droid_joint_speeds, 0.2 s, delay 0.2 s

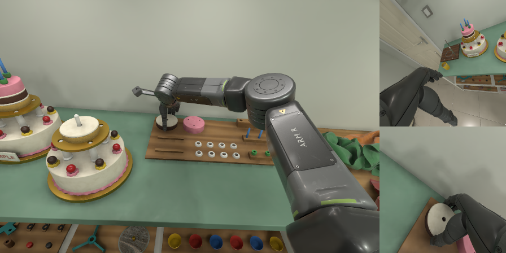R joints 110 36 -120 63 -106 58 -109, 698 -359 28, 0 0 -100, 83 -56 0, 83, tips 15 -1 125, 21 97 126, 4 98 125, -12 93 121, -28 105 102. L joints 149 65 -98 94 96 -94 28, 462 372 356, 0 0 -100, -100 0 0, 96, tips 15 12 123, 21 -106 124, 4 -106 125, -13 -107 122, -28 -104 102. Torso joints 196. Base. Head -35 30. Camera 141 -51 475, 63 -50 -59, -57 -82 8

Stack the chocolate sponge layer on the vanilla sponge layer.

[0.11, 0.03, 0.03, 0.05, 0.02, 0.08, -0.06, 0.29, 0.000, 0.000, 0.000, 0.000, 0.000, 0.000, 0.000, 0.000, 0.000, 0.000, 0.000, 0.000, 0.000, 0.000, 0.000, 0.00, 0.00, 0.00, 0.00, 0.00, 0.00, 0.00, 0.00, 0.000, 0.000, 0.000, 0.000, 0.000, 0.000, 0.000, 0.000, 0.000, 0.000, 0.000, 0.000, 0.000, 0.000, 0.000, 0.000, 0.000, 0.000, 0.00, 0.00, 0.00]
